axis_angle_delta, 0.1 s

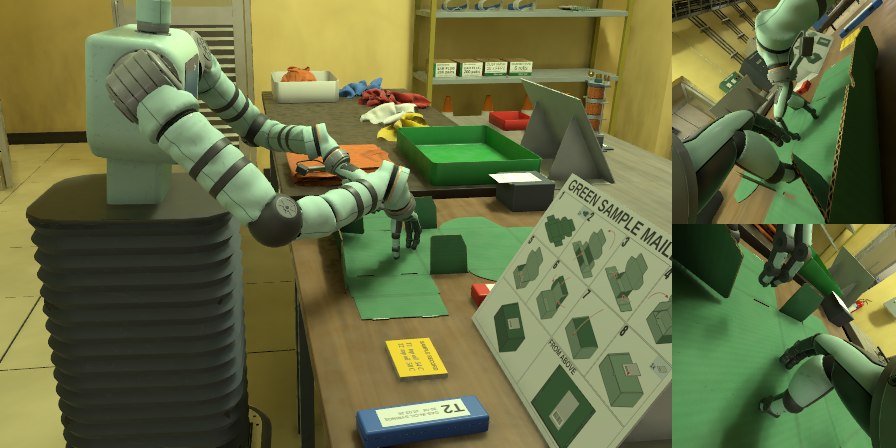R 535 -47 15, 0 0 -100, 60 80 0, 53, tips 12 6 104, 18 71 105, 4 71 105. L 460 51 73, 25 -23 -94, -70 63 -34, 36, tips 12 -18 105, 17 -64 106, 4 -68 105. Base. Camera 298 -1348 564, 6 93 -35, 100 -7 0

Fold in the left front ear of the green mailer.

right position: -0.1 -0.1 -0.8; rotation: 0.03 0.90 -0.44 0.2; gripper: 5.2; thumb: 0.0 0.2 0.0; index: 0.0 0.1 0.1; middle: 0.0 0.1 0.0
left position: -2.2 -2.7 -0.4; rotation: -0.90 -0.27 0.33 0.1; gripper: 5.1; thumb: 0.0 1.6 -0.2; index: 0.0 -0.4 -0.1; middle: 0.0 0.1 0.0
base: 0.0 0.0 0.0
